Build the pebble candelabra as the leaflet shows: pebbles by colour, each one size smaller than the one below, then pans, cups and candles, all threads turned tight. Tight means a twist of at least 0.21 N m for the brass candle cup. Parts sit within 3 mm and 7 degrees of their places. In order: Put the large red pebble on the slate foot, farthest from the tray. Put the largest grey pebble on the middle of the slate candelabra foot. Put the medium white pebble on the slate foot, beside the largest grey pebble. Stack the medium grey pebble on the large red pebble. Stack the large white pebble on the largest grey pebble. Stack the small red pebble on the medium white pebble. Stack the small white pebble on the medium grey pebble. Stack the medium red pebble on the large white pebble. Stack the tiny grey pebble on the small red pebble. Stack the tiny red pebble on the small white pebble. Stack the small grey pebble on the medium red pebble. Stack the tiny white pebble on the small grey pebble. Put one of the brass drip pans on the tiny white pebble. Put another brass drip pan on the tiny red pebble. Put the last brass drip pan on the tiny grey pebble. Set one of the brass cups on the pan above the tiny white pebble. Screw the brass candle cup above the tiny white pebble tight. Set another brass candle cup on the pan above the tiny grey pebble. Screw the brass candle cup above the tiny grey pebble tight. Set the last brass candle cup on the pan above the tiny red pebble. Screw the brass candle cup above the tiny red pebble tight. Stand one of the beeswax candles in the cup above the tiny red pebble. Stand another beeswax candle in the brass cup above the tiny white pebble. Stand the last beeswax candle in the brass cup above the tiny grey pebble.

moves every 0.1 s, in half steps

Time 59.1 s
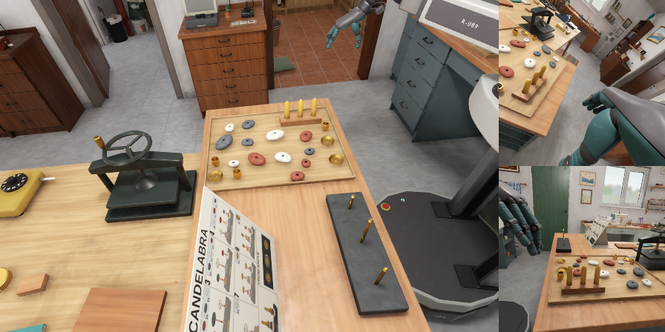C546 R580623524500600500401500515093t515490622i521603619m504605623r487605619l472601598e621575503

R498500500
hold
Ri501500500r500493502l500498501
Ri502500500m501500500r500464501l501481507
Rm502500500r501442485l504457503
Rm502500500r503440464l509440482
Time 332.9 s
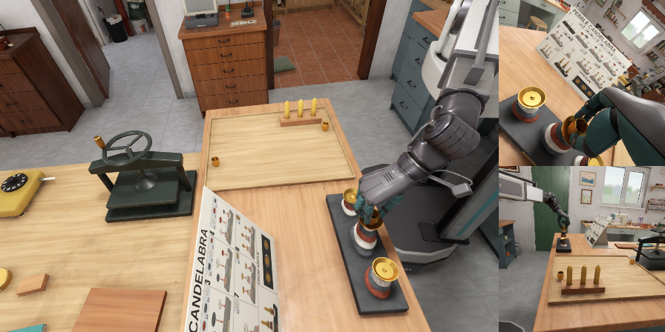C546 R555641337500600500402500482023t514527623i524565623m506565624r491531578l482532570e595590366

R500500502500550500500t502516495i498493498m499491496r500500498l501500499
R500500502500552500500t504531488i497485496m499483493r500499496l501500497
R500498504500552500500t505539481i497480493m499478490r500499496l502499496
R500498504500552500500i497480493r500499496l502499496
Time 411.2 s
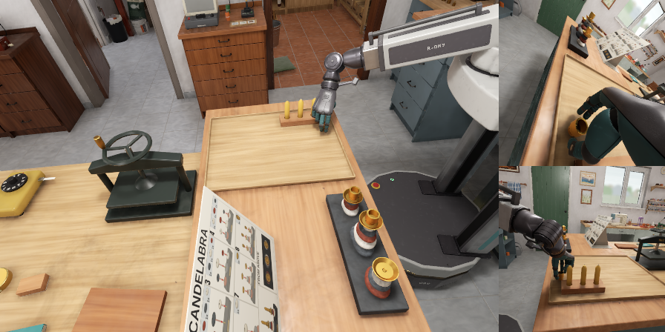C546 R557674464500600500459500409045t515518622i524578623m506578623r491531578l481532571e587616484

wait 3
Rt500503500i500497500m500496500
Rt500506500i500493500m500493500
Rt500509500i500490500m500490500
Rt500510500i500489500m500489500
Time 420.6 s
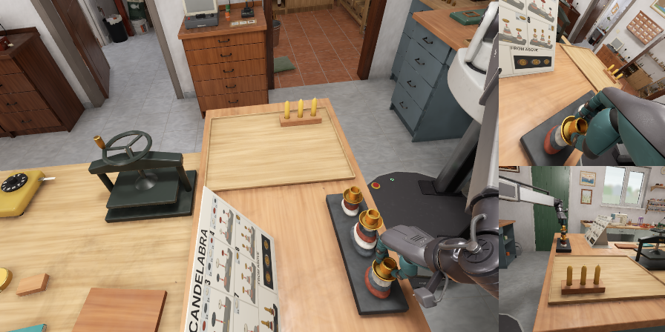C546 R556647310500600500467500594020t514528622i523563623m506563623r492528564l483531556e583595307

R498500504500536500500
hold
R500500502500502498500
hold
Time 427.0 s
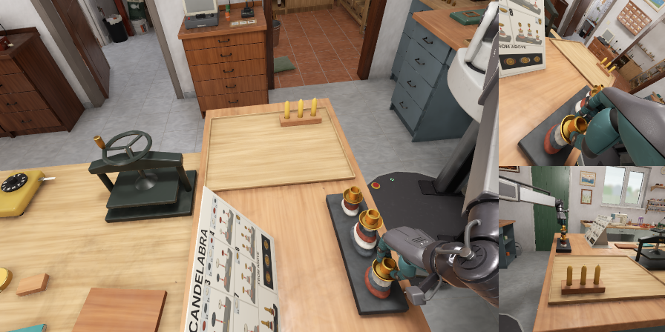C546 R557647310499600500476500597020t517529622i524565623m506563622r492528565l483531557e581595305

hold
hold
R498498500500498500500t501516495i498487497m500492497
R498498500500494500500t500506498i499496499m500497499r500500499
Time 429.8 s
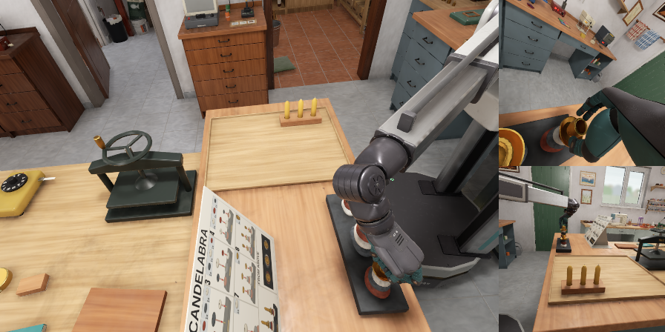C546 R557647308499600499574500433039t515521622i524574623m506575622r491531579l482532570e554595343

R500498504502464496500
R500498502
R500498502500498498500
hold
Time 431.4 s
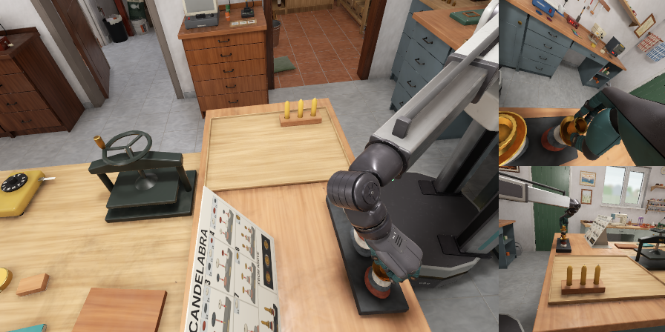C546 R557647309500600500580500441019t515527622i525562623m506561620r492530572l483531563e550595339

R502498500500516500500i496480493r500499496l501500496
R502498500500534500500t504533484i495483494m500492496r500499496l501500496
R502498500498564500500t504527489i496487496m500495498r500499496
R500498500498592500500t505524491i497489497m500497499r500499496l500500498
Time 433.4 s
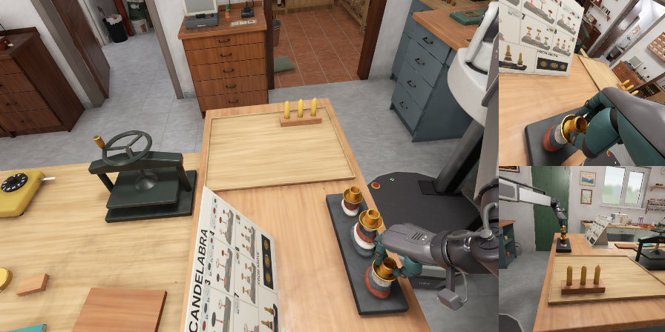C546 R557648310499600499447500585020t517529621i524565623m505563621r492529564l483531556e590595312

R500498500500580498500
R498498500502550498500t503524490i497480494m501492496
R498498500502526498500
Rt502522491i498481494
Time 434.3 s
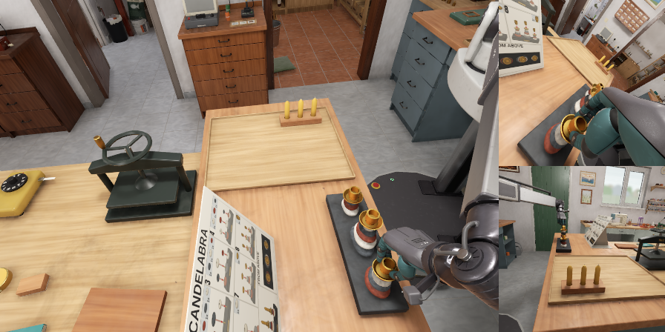C546 R557647309500600500476500597022t517528622i524566623m506564621r493529564l483531556e580595305

R498498502500492500500i499501500r499500500
R498500502500484500500i500501500m500501500r500500499
R498500502500468500500t500499500m500501500r500500499
R498498502500450500500t500497500i500502500m500503500
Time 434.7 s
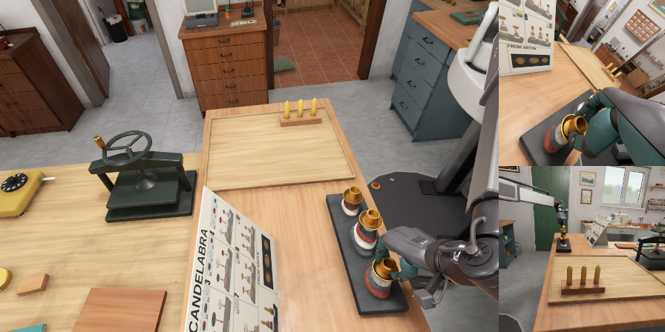C546 R557648309500600500464500593025t518527622i524568623m506566621r493529564l483531556e583595306

R498498502500428500500t499493500i500507500m500508501r500500503l500500503
R500500502498410500500m500510501r499501506l499500508
R500500502498400500500t498497500m500507501l500500507
R500498502498398502500i500501500m500502501l500501509
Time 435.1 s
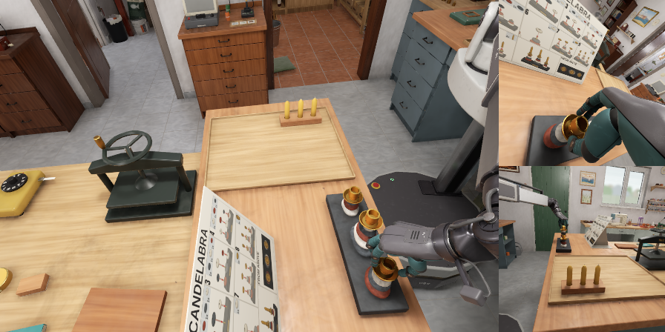C546 R557648309501600500412501548039t516521622i524575623m506576622r492530571l482530563e594595318

R500498502498396502500m500499500r500501503
R500498504498398502500m500498500r500501503
R498498504498400502500r499501503l500502504
R498498502498400500500r499501503l500501502
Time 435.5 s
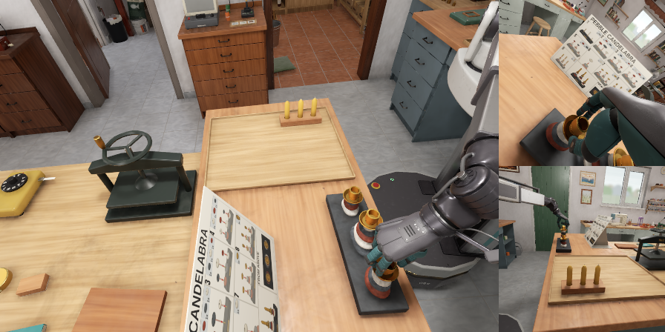C546 R557648309500600501403501474038t515521622i524575623m506574622r491531575l482532569e597595338

R498498502498400500500l500501502
R496498502498400500500r500500501l501501502
R496498502496398500500r500500501
R496498502496398498500
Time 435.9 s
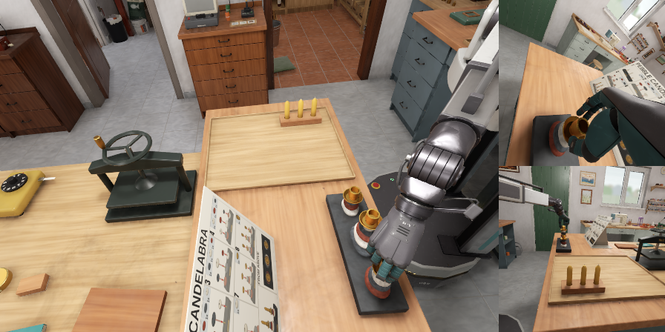C546 R557648309499600501446501416038t515521622i524575623m506574622r491532578l482532570e587595351

R498498502498400498500
R498498500498398498500
R498498500498398498500
R498498500498398496500
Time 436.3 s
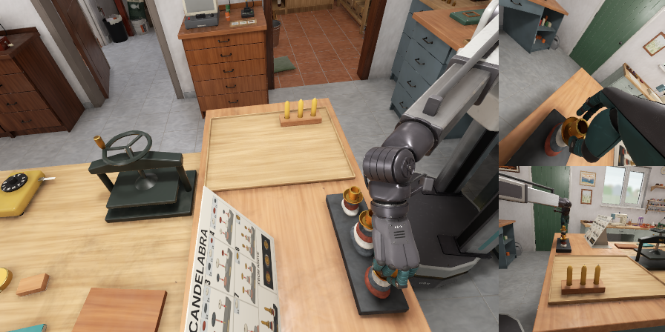C546 R557648309498600501517501402038t515521622i524575623m506574622r491532578l482532570e570595353

R498498500498398496500
R500498500500400496500
R500496502500416496500
R498496502500438496500
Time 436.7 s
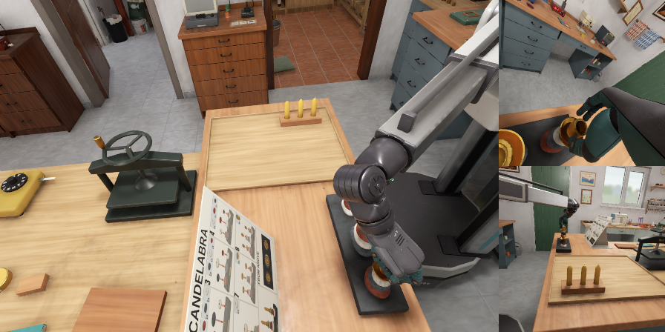C546 R557648308499600499574500432038t515521622i524575623m506574622r491532578l482532570e554595343

R498498502500464498500
R500498502502486498500
R500498502
hold
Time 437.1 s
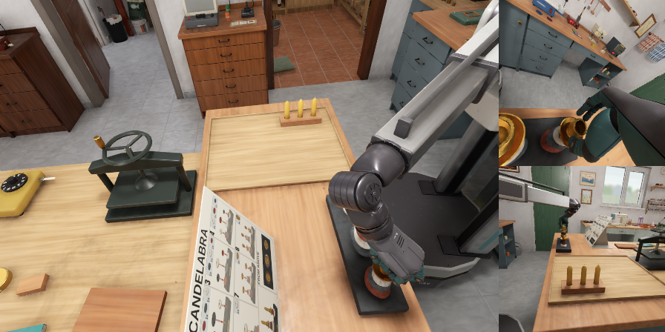C546 R557647308500600500581500441038t515521622i524575623m506574622r491532578l482532570e551595339

Rt500501500i500495499m500499500
Rt500505500i500492499m500496500
R498500504t500508500i500494500m500493500
Rt500499500i500494500m500490500
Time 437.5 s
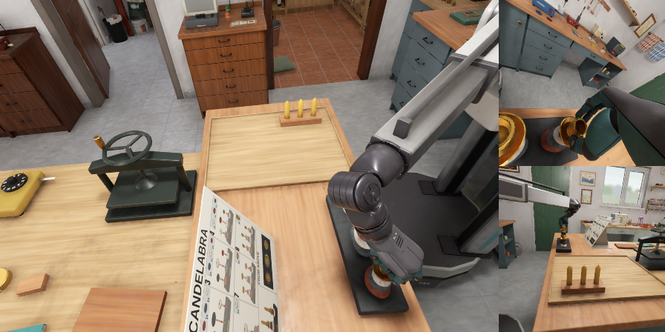C546 R557648309500600500581500441029t515524622i524568623m506568622r491532578l482532570e551595339

R500498504500502500500i500497500m500496500
R500498502500516500500i500496500m500496500
R498498502498534500500t501511498i499497500m500498499r500499499l501500499
R498500504498564500500t502525492i498491497m500491496r500499496l501499497
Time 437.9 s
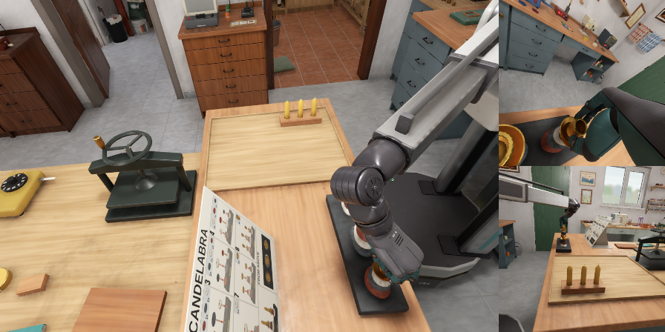C546 R557648309500600500569500427023t515524622i523563623m506563622r491532578l482532570e552595342

R498500504500592500500t500502500i500499500m500501500r500499500l500500501
R500498504500606500500t502514496i499492498m500494498r500499499l501500500
R500498504500608500500t505528490i498484496m499486495r500499496l501500497
R500498504498608502500t507537483i497480493m499481491r500499496l502499496
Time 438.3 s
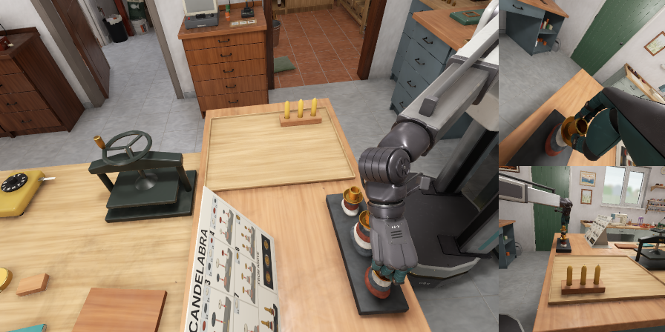C546 R557648309501600501500501400020t513527621i524562623m506562622r491530575l482531567e568595353

R500498504498610502500t507535483i497480493r500499496l502500496
R500498504500610502500t507535484i497479493m500481491r500499496l502500496
R502498504500608502500t507532486i496481494m500482492r500499496l501500496
R504498504500608502500t507529488i495482494m498483493r500499496l501499496
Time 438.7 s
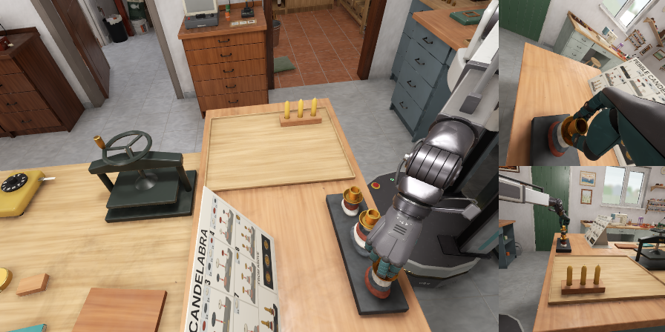C546 R556648309501600500428501430019t512528621i525562623m509564623r492529571l483531562e587595352

R504500502500608502500t508523491i495486496m496485494r500499496l500500496
R504500502502608502500t507516495i497489497m498488496r500499496
R502500502502608500500t506512497i498490498m500491497r500500496l500500498
R502500502502610500500t505510497i498491498r500500496l501500498
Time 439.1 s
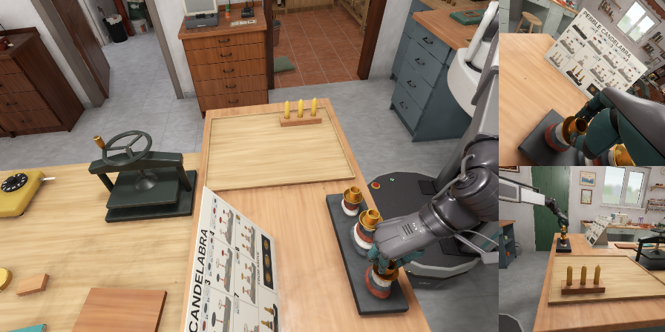C546 R556648310501600499400501502021t516527622i524563623m506563623r492528567l483531558e597595337

R504500502502610500500t504510497m500492497
R504500500502608500500t503512497i498490498m500491497r500500497
R502500498502608500500t502516495i498487496m500489495
R502500498502610498500t502518494i498486496m500488495r500501498
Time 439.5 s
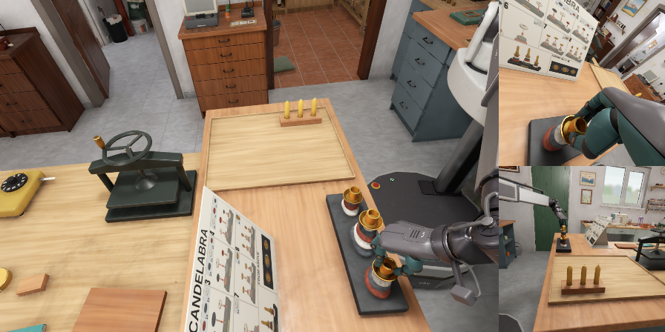C546 R556648310499600499431500573021t517527622i524564623m506562623r492528565l483531556e593595317

R502500498502604498500t502518494l500500501
R500500498502580498500t502521492i497484495m499487494
R500500498502550498500t502522492m499486494
R500498498500526498500
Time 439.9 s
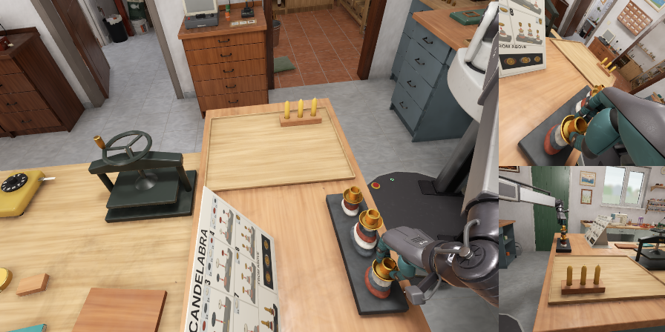C546 R557648310499600500473500596020t517528622i524563623m506562623r492529564l483531556e581596305

Rt502523491i497483495
Rm499485493
hold
Rt501517494i497487497m499489495
R500500498500498500500t500506498i499496499m500496498r500500499
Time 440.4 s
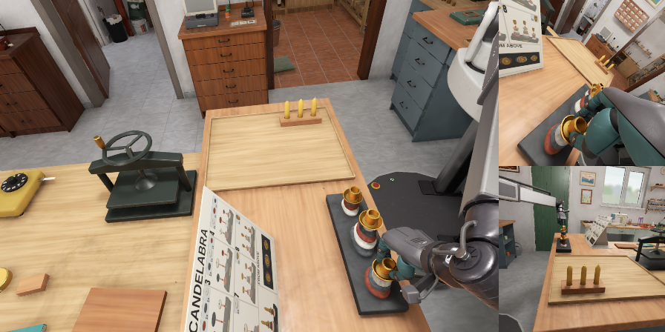C546 R557648310500600500477500597020t517528622i524564623m506563623r492529564l483531556e580595305

R500500498500496500500t500499500i500500499m500501500r500499500l500500499
R500500500500490500500i500501500r499500500l500500499
R498500500500484500500t500499500r500501500l500500501
R498500500500468498500t500499500i500501500m500500499r500501500l500500501
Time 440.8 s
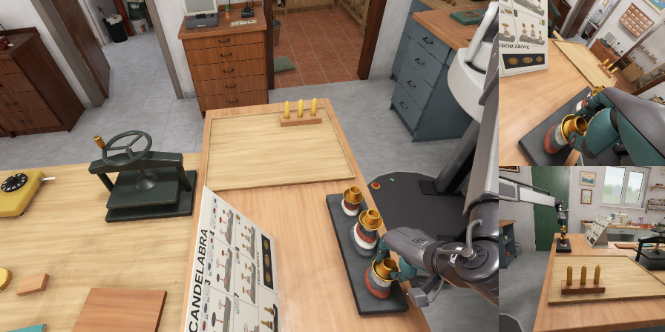C546 R557648309500600500469500595024t517527622i525567623m506565623r492529565l483531556e582596305

R498500502500450498500t500497500i500504500m500502500
R498500502498426500500t499494500i500507499m500508500r500500503l500500502
R498498502498408502500i499508499m500511500r499500507l500500508
R500498502500400502500i499504499r499501506
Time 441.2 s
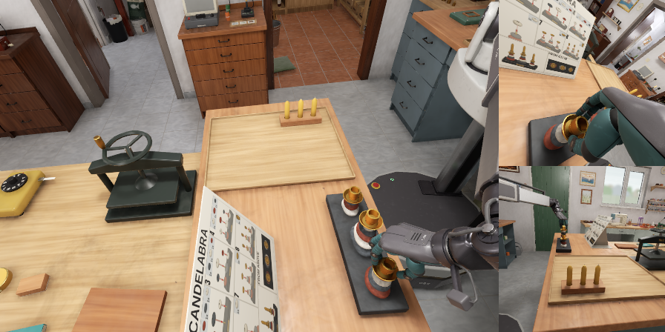C546 R557648309500600500422500563038t516521622i524574623m506574623r492529570l482530561e592595314

R500498504500398500500t499499500m500502500r499501506l500501508
R498498504498396500500i500499500r500502505
R498498502498398502500m500498500r500501503l500502504
R498498502498398502500r500501503l500501502
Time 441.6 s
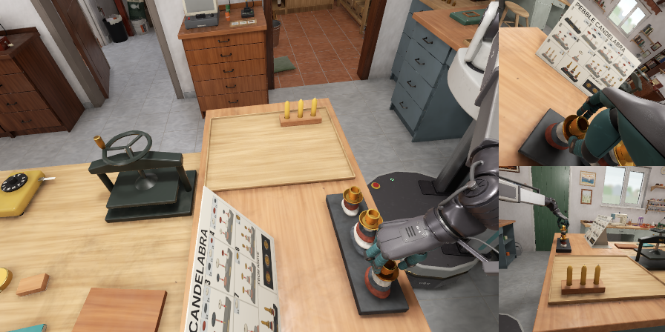C546 R557648309501600501400501493038t515521622i524574623m506574623r491531576l482532567e598595333

R498498502498398500500l500501502
R498498504498398500500r500500502l500500502
R498498504498398500500
R496498504496400500500l500500502
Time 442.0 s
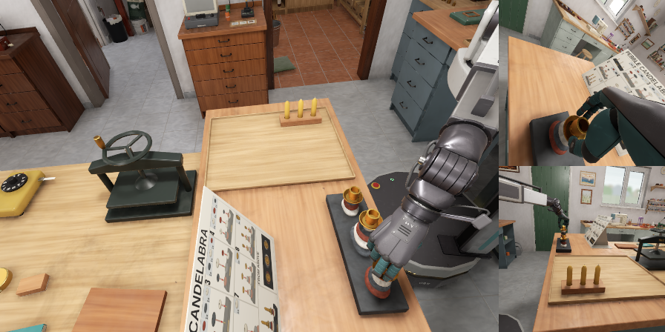C546 R557648309500600502432501427038t515521622i524574623m506574623r491531578l482532569e591595349

R496498502496400500500
R496498502498398498500
R498498502498398498500
R498498500498398498500
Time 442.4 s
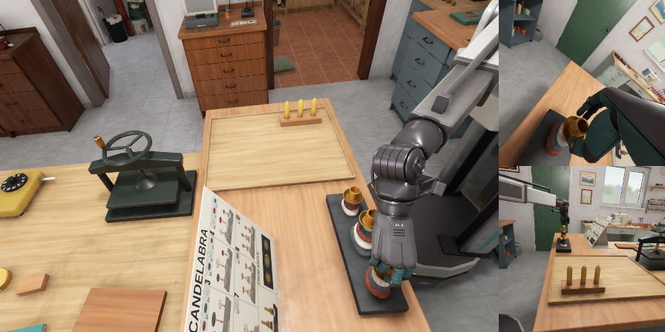C546 R557648309499600501499501400038t515521622i524574623m506574623r491531578l482532570e574595354

R498498500498398498500
R498498502500398496500
R498498502500400496500
R498498500500416496500
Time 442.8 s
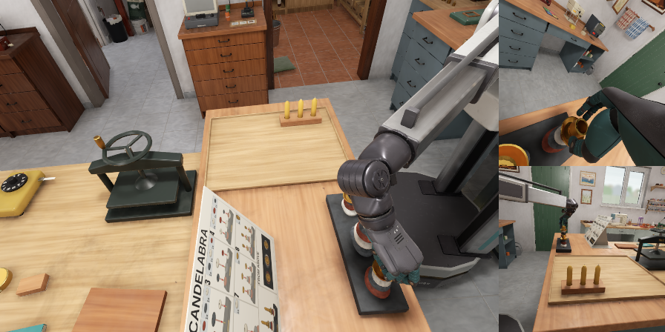C546 R557648309499600500565501424038t515521622i524574623m506574623r491531578l482532570e557595346

R498498502500436496500
R498498502500464498500
hold
hold
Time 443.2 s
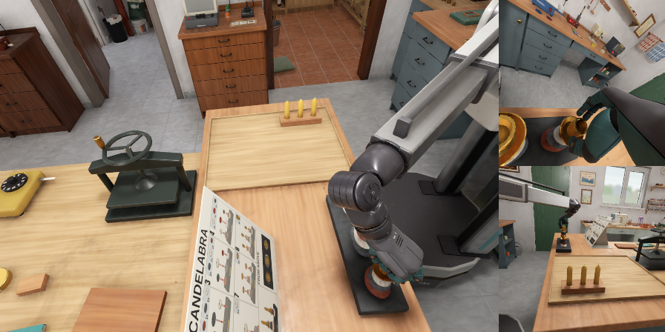C546 R557648309500600500580500440038t515521622i524574623m506574623r491531578l482532570e551596340

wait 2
R500498502t500503500i500498500m500496500
Rt500506500i500495500m500493500
Rt500509500i500492500m500490500
Rt500499500i500491500m500495500
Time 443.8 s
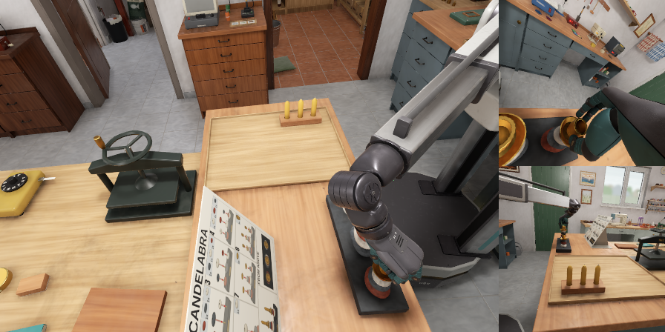C546 R557648309500600500580500440029t515524622i524569623m506567623r491531578l482532570e551595339

Ri500497500m500495500
Rt500497500i500497500
Rt500511498i499498499m500496498r500500498l501500500
Rt502525493i498491498m499490496r500499496l501500497
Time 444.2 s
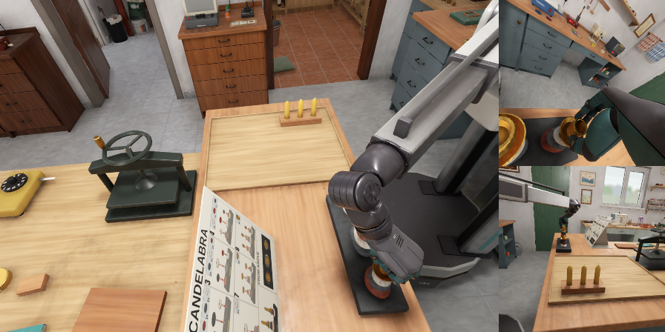C546 R557648309500600500580500440023t515524622i523563622m506562622r491531578l482532570e551595339

Rt504537484i498484495m499484492l501499496
Rt504538482i498483494m499482491r500499496l502499496
R500498502500498500500t504538482i497482494m499482491r500499496l502500496
Rr500499496l501500496
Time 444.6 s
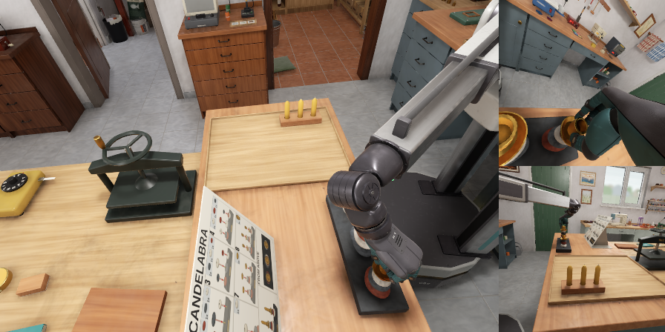C546 R557648309500600500581500441019t515527622i524562622m504560622r492530574l483531565e551595339

R502498500500508500500t504535483m501484492r500499496l501499496
R500498500500524500500t503532486i498483495m504488494r500499496l500499496
R500498500500550500500t502529488i499485495m504490495r500499496l500500496
R500500502500580500500t502526490i499487496m503491496r500499496
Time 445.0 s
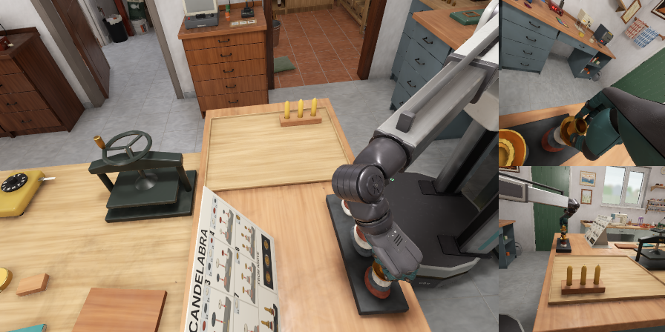C546 R557648309500600501563501422019t514527622i523562622m505560622r492529569l483531559e553595343

R500500504498602500500t501523491i499490497m501492496r500499496l500501498
R500500504498608500500t503521493i498491498m501493497r500500496
R500500504498608500500t504519494i498492498
R502500504500610500500t505519494m500490497r500500497
